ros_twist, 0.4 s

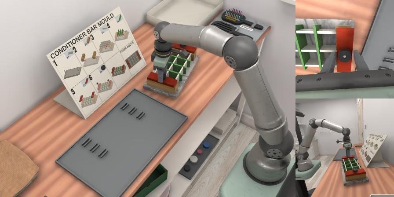R 559 -47 91, 0 0 -100, -31 95 0, 43. Camera -25 836 1062, 41 -55 -72, -80 -60 0

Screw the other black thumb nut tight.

twist: {linear: {x: -0.034, y: 0.004, z: 0.162}, angular: {x: 0.00, y: 0.00, z: -0.01}}
gripper: {position: 0.060}
